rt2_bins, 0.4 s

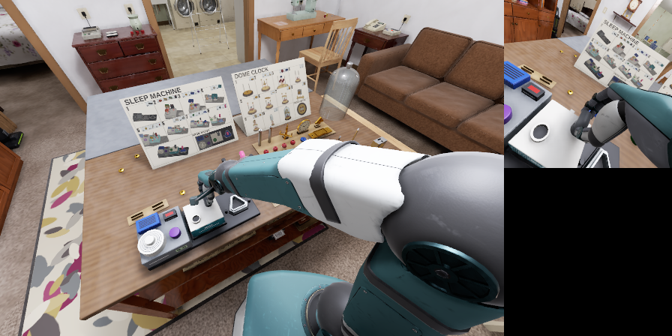R 336 371 110, -13 17 -98, 82 57 -1, 28, tips 15 25 124, 23 67 125, 6 68 125. Base. Head 7 50. Camera 17 182 653, 64 8 -76, 12 -99 0

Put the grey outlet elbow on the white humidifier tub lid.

0 128 128 129 128 128 128 222 128 129 128 128 128 128 128 128 128 128 128 128 128 128
